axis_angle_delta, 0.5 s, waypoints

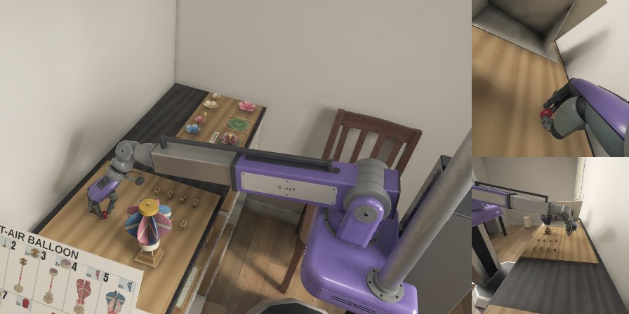R 792 106 57, -1 -1 -100, 50 87 -1, 13, tips 15 34 121, 24 62 123, 6 62 122, -8 30 72, -16 30 63. Base. Camera 228 800 1026, 17 -76 -63, -94 -32 13

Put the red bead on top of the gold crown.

position: 0.0 0.0 2.7; rotation: 0.32 0.94 -0.05 0.2; gripper: 0.0; thumb: 0.2 1.1 -0.3; index: -0.1 -0.6 -0.2; middle: 0.0 -0.6 -0.2; ring: 0.0 -0.1 -0.7; little: 0.0 0.0 -0.5
